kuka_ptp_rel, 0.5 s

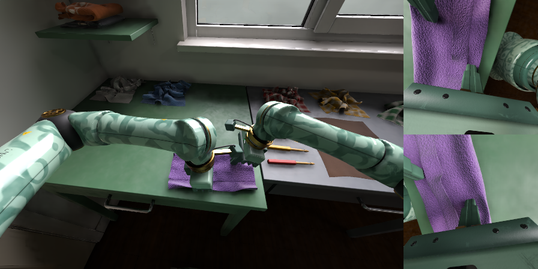R joints 82 37 -73 112 107 -97 10, 492 -83 778, 1 32 -95, 100 -1 1, 0. L joints 92 21 -87 120 107 -102 40, 406 1 784, 1 -18 -98, -100 0 -1, 0. Torso joints 170. Base. Head 5 48. Camera 225 7 1199, 67 6 -74, 9 -100 0

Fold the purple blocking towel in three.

L: PTP_REL {A1 0.22, A2 -0.10, A3 -0.41, A4 1.29, A5 -0.14, A6 0.02, A7 1.45}
